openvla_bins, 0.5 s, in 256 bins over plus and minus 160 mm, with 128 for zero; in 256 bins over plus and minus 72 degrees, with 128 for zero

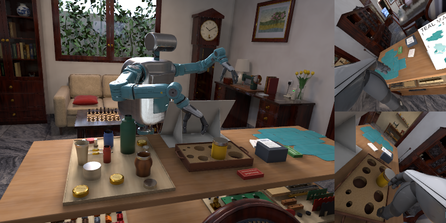R 128 93 1139, -5 96 27, 100 6 -3, 69, tips 15 7 125, 24 90 126, 6 91 125. L 447 -226 1734, -6 96 28, -73 -23 64, 96, tips 15 12 123, 23 -106 124, 6 -106 125. Base. Camera 1391, 6 -96 -28

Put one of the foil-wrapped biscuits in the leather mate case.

23 145 128 131 74 112 197 128 128 128 128 128 128 128 128 128 128 128 128 128 128 128 255 128 128 128 128 128 128 128 128 128 128 128 128
